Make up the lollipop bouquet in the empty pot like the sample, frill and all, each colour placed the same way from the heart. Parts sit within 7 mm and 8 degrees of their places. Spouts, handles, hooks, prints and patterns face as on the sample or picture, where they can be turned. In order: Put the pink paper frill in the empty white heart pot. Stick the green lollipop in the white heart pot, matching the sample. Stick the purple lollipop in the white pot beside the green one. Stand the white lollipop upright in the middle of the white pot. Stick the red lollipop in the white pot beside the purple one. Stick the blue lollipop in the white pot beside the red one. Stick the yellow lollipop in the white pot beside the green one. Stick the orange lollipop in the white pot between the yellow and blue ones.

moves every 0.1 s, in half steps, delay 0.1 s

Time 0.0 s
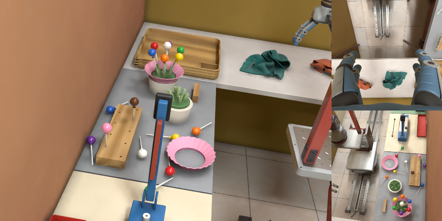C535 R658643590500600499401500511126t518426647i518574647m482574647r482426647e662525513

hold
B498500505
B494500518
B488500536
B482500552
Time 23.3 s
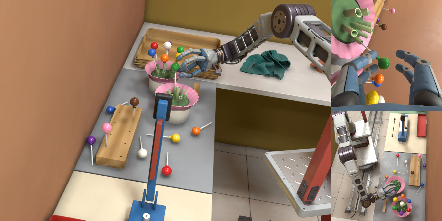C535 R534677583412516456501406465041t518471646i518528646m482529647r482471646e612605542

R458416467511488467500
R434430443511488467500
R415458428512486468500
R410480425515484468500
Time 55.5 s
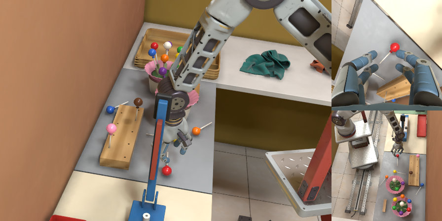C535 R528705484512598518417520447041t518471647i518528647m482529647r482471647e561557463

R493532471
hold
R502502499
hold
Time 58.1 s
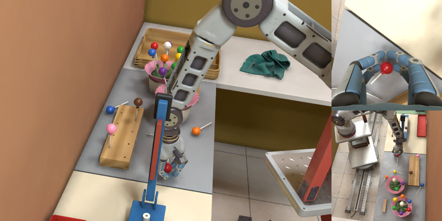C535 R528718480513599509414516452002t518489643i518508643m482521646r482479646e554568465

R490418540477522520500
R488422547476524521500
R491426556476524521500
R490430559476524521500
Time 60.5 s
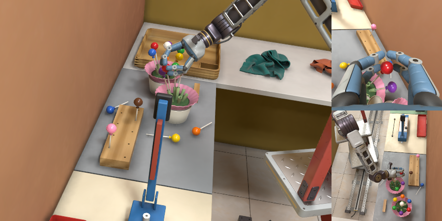C535 R519663552425554462435447555002t518489643i518508643m482521646r482479646e599560519

hold
R500502500
R502506499502500499500
R502510496
R502512496
R503512497503500500500
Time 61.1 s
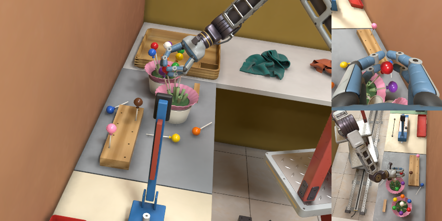C535 R519664551425555463435447554002t518489643i518508643m482521646r482479646e599560519

R502512499
R503510497
R502512499502498499500
R503510500
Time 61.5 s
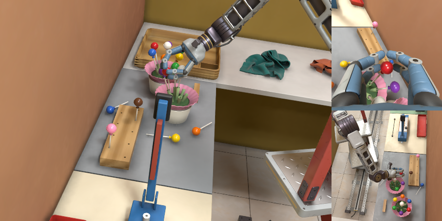C535 R519666551425555464435446554002t518489643i518508643m482521646r482479646e599561519

R501508502
R503508503
R503508503
R503510503
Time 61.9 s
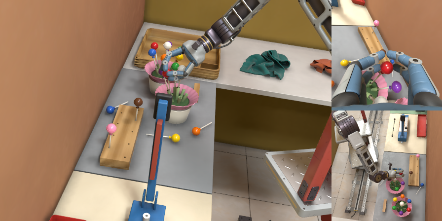C535 R520668551426556463434446553002t518489643i518508643m482521646r482479646e599562520

R503510503
R503512503
R503512503
R504512502
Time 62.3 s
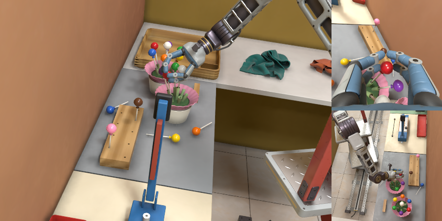C535 R520670552426556463434447553002t518489643i518508643m482521646r482479646e599564521

R503512503
R503512503
R503512503
R503512503
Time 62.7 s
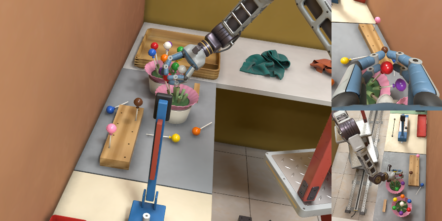C535 R521673552426556463434447553002t518489643i518508643m482521646r482479646e599565522

R503512503
R503512503
R504510505
R503512503
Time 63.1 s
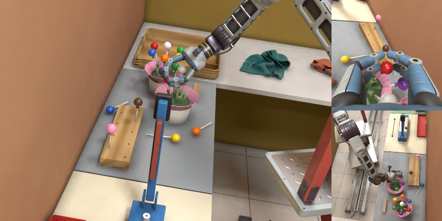C535 R521675553426556463434446553002t518489643i518508643m482521646r482479646e599567523

R503510503
R500500500
hold
hold
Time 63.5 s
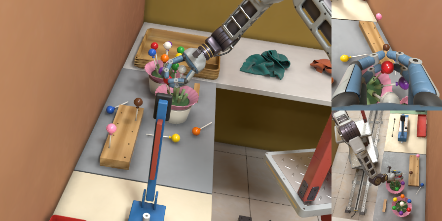C535 R522676553425556463434446552002t518489643i518508643m482523646r482481646e599568524

R499500498
hold
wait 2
R502498499t500498501i500502501m500488497r500509497
Rt500492502i500509502m500495498r500502499
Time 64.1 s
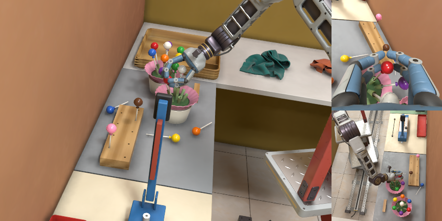C535 R522676553426556463434446553002t518489644i518508643m482522646r482480646e599568523

R500498500t500485503i500518504m500504500r500494501
R500498500t500484502i500519503m500507500r500492500
R503494500m500508500r500492500
R507490499500502500500m500505500r500495500
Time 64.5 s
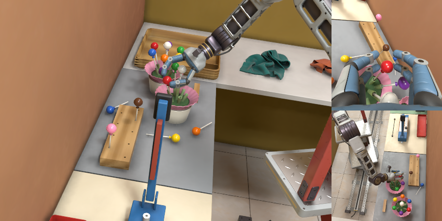C535 R522675553426556463434446553035t518474646i518524646m482526646r482474646e599567523

R514476501499506496500m500501500r500498500
R520460501496514490500t500502500i500498500m500499500r500502500
R514440507494522484500t500505500i500496500m500496500r500505500
R495436510493530480500m500496500
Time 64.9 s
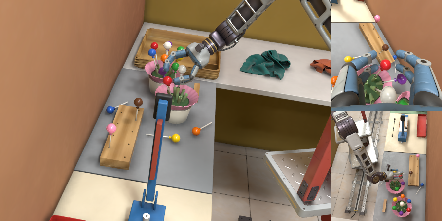C535 R525670553426558467435450558039t518472646i518527646m482529646r482472646e601562521

R462458512492532478500t500501500i500499500m500499500r500500501
R434490510492534478500t500503499i500494499m500495499r500505499
R417516512493536477500t500501500i500499500m500499500r500501500
R416522507494536478500i500498500m500499500r500503499
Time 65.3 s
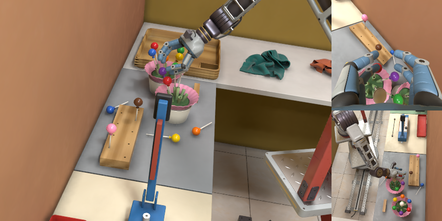C535 R516664556430568480443463574031t518476646i518523646m482524646r482476646e599554513

R417528506493536480500i500502501m500500501r500499501
R420532506494538481500r500499500
R422536508493538483500i500501500
R423540506493538483500
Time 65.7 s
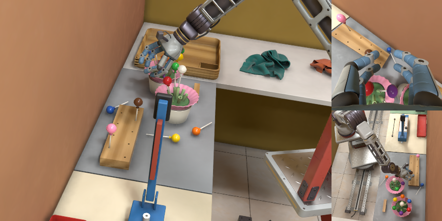C535 R500670557437577494459474587031t518476646i518524647m482524647r482476647e588558509

R427546508491538484500
R430550505491540487500
R436556509491540489500
R439562506491540489500
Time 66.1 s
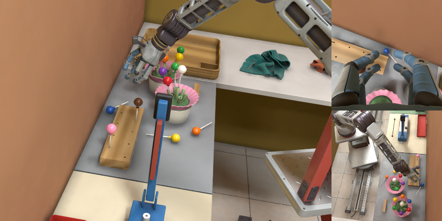C535 R486680559445584504481483597031t518476646i518524646m482524647r482476646e577567506

R447568506489540491500
R453572507486542493500
R461576507485542495500
R467578508486540496500
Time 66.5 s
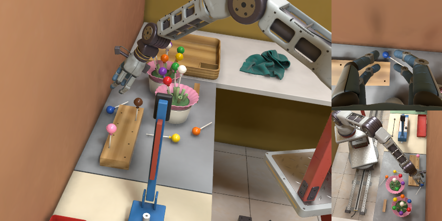C535 R476694560453588511507492599031t518476646i518524646m482524647r482476646e567582505

R476578505486534496500
R483570505487528498500
R493544504492518499500
R497518500
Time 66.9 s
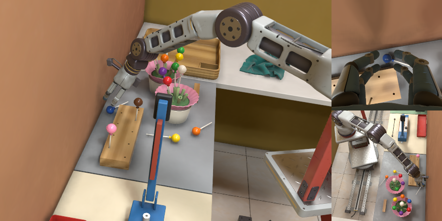C535 R472708562458590512528500596031t518476646i518524646m482524647r482476646e562599505

hold
hold
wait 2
R498518501502500499500
R498536504503500497500
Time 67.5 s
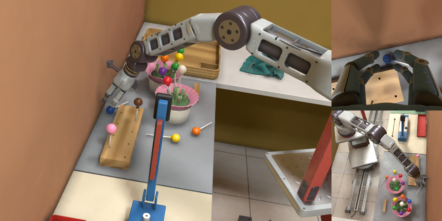C535 R472709561458590512530501595031t518476646i518524646m482524647r482476646e561602505

R498550504
R498540504502502499500
R497530500499512498500
R497520497497524500500
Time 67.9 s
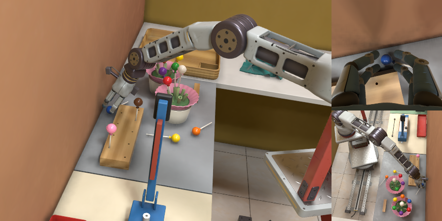C535 R471717562460591514530499595031t518476646i518524646m482524647r482476646e561609506

R499514496497532500500
R500512497496534498500t500501500i500499500m500498500r500501500
R499512496496530498500t500504500i500495500m500494499r500504500
R500510497499524498500t500504500
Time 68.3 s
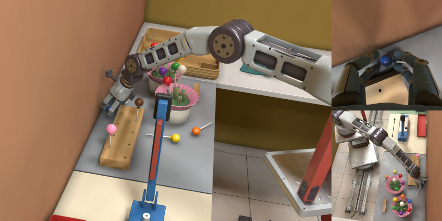C535 R471720562464591519548501588031t518477646i518524646m482525647r482476646e559612504

R500506497500514500500t500504500i500495500m500494499r500504500
Rt500504500i500495500m500495500r500504500
Rt500504500i500495500r500504500
Rt500504500i500495500m500495500r500504500
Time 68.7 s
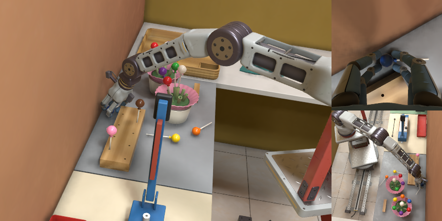C535 R471721562466591522557501582020t518482646i518518646m482521646r482481646e558613502

Rt500504500i500495500m500494500r500504500
Rt500504500i500495500r500504500
Rt500504500i500495500m500499499r500504500
Rt500502500i500495500m500499499r500504500
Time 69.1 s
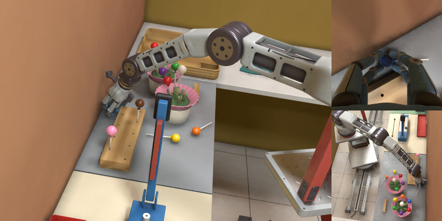C535 R471721562466591522557501582010t518487646i518513647m482519647r482485646e558613502

Ri500497498m500495498r500502499
Rt500505498i500492496m500489497r500506497
Rt500506497i500491496m500488497r500507497
Rm500492498
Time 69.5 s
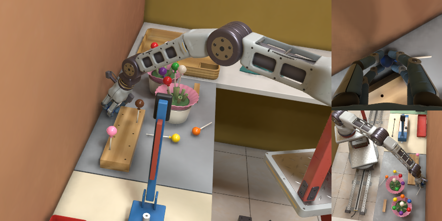C535 R471722562466591522557501582006t518488647i518510646m482516646r482488646e558613502

Rm500497500
Rt500504498i500493497m500499500r500505498
hold
Rt500503499
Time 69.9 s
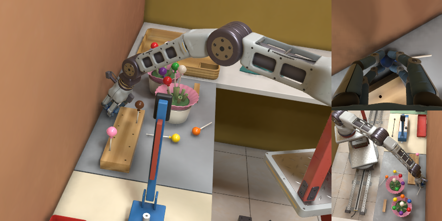C535 R471722562466591522557501582005t519489646i518510646m482513646r482488645e558613502

R500494500t500502499i500494498m500499500r500503499
R503478500
R506454500496500501500m500499500
R508430501490500506500r500504499
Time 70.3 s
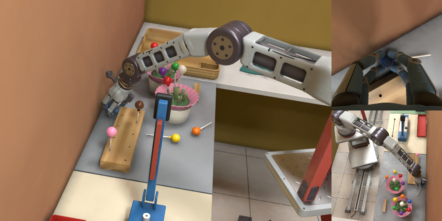C535 R471720561466592522557501582005t519489646i518510646m482514646r482488646e558611502

R517412495481498514500
R527400485472496519500
R540400470467496523500t499503499m500498499r500505498
R550410451464496526500t499504499i500493497m500497499r500506498
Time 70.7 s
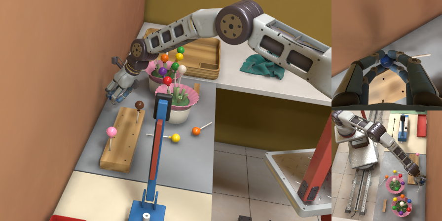C535 R474704560459590511556515582005t519489646i518510646m482514646r482488646e563595505

R559420437464494526500t499505498i500492496r500507497
R561428430464494526500m500497499
R563434426466492525500t500504498
R564438425464492526500i500491497m500496499r500506498
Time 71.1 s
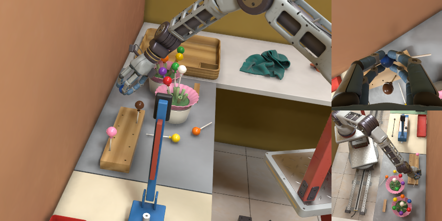C535 R484687548444582489548543576004t518490645i518510646m482514646r482489645e573574507

R568440429464490526500
R575440434464490526500
R584440447466488525500
R593442464466488525500
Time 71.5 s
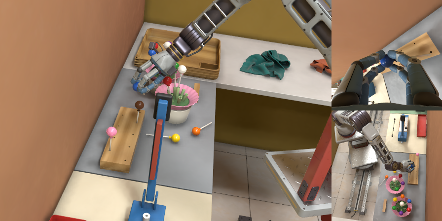C535 R498674534432566469535567566004t519490645i518510646m482514646r482489646e584561508

R601448488466486525500
R605458514464486526500
R605470538464486526500
R603482556466486525500
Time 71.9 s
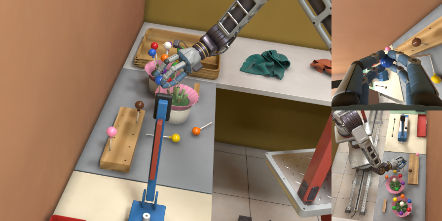C535 R517663530425545451518585550004t519489645i518510646m482514646r482489646e595558515

R595498566472486519500
R582520569482492513500
R559536558491496505500
R531544542t500502499i500494497m500500499r500504498
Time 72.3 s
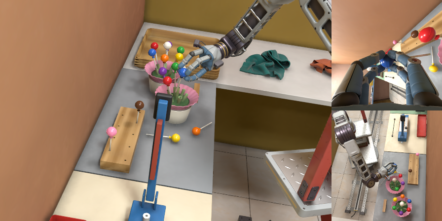C535 R535661543425524439502594535004t519490645i518510646m482514646r482489646e606570529

R511538525
hold
Rm500499500
hold
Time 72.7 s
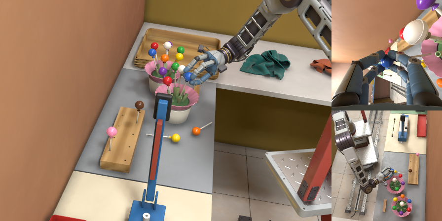C535 R539668549425523438502594533005t519489645i518510646m482515645r482489645e608578534

hold
hold
R498502501
R497506503500502497500
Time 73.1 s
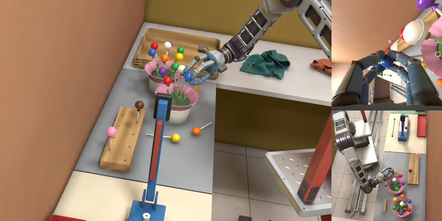C535 R539668549425523438502594533005t519489645i518510646m482515646r482489645e608578533

R497508505499502493500
R497508505499502493500
R497508505
R497508503
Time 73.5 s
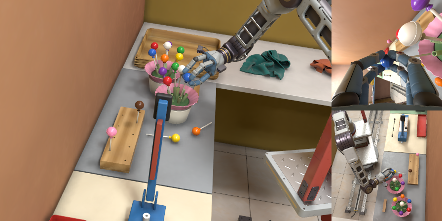C535 R539669549425526439505594533005t519489645i518510646m482515646r482489645e608578533

R500508503
R500510503
R500512503
R498512504
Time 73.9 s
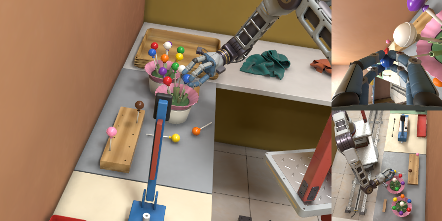C535 R538671550425526439506594533005t519489645i518510646m482515646r482489645e608580534

R498510504
R498510504
R500512503
R500512503
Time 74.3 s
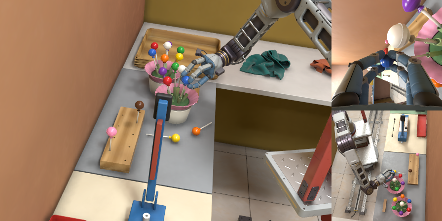C535 R538673551425526439505594533005t519489645i518510646m482515646r482489645e607582535

R500512503
R498512504
R500512506
R500512506
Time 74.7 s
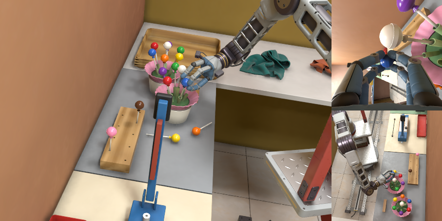C535 R538676552425526439506594533005t519489645i518510646m482515646r482489645e607585535

R498512504
R498512504
R498512504
R500508503i501494498m501498500r501503499
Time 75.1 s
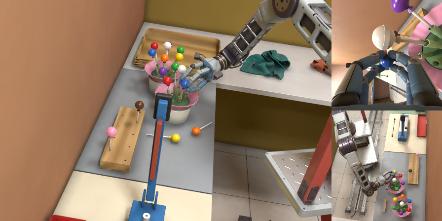C535 R538678552425526439505594533005t519489645i518510646m482515646r482489645e607587536

R500500500
Rt499504499i501495498m500496498r501505498
Ri501495498r501505498
Ri501494498m500496498r501505498
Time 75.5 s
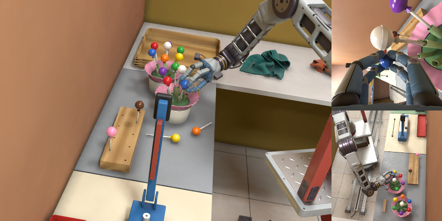C535 R538679553425526439505594533005t518489646i518509646m482513646r482488645e607588536

Ri501494498r501505499
Ri501494498r501505499
Ri501494498r501504499
Rt500502499i501497499m500498499r501502499
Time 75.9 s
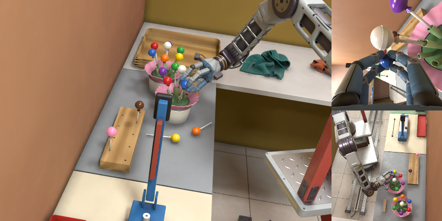C535 R538679553425526439505594533005t518489646i518509646m482513645r482488646e607588536

R500498500t500499500i500500499m500501500r500500499
Ri500501500r500499500
Rt500499500m500501500r500499500
Rt500499500i500501500m500501500r500499500
Rt500498500i500502500m500502500r500498500
Rt500493500i500507500m500505500r500494500
Rt500491500i500513500m500509500r500489500
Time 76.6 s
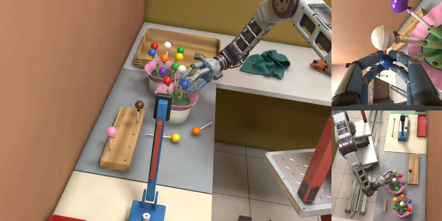C535 R538678553425526439505594533009t518487646i518512646m482515645r482486646e607588536

Rm500508501r500490501
Ri500506500m500505501r500495501
R512494505504500502500m500501501r500500501
R533484514510500502500m500499500
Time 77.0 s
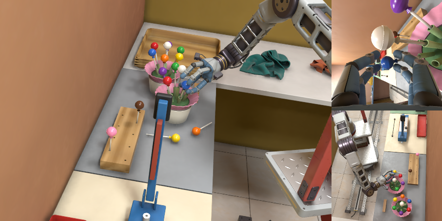C535 R538678553425526439506594533029t518478646i518523646m482524646r482476646e607588536

R552482510520502504500t500495500i500504500m500503500r500496500
R554496495528502507500t500493500i500506500m500505500r500494500
R546514476536504511500
R534530463540504510500
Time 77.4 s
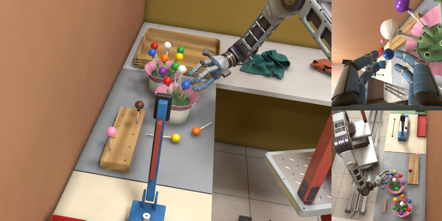C535 R546676554424530443503590544036t518474646i518526646m482526646r482474647e613581536

R522536452540504510500i500501500
R512540450539502508500
R506542449539502508500
R502542451541504507500
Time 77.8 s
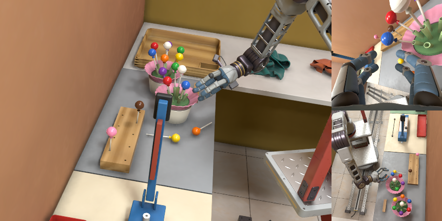C535 R551683546419538455498575566042t518471646i518529646m482528647r482471647e615574534

R497546454541504507500
R491548457541504507500
R486550459541502507500
R481550463541504507500
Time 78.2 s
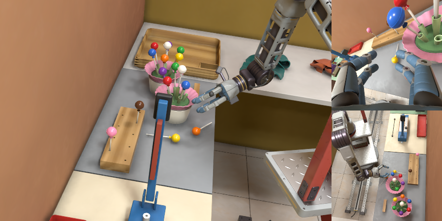C535 R551692537416545469497553584042t518471646i518529646m482528647r482471647e612573532

R475550469541504507500
R471552473542504506500
R465550478539502505500
R461550483534502505500
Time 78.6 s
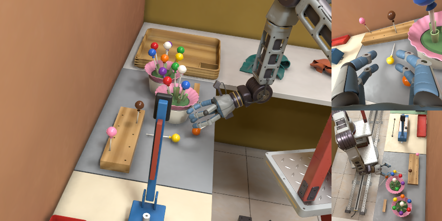C535 R546702531413547484497528596042t518471646i518529646m482528647r482471647e605578532

R470538489524502503500
R483520496
hold
R500500500
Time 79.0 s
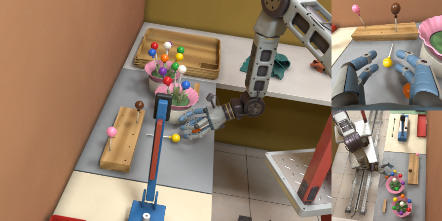C535 R540710529412547493498511599042t518471646i518529646m482528647r482471647e597585531

hold
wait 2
R486516499
R470530497
R463538498
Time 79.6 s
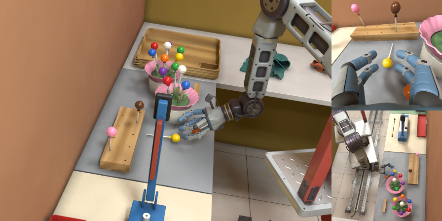C535 R539712528412547493498511599042t518471646i518529646m482528647r482471647e596586531

R469532498t500501500i500499500m500498500r500502500
R477526499t500504500i500495500m500495500r500505500
R486516499t500508500i500492500m500492500r500509500
Rt500510500i500490500m500490500r500511500
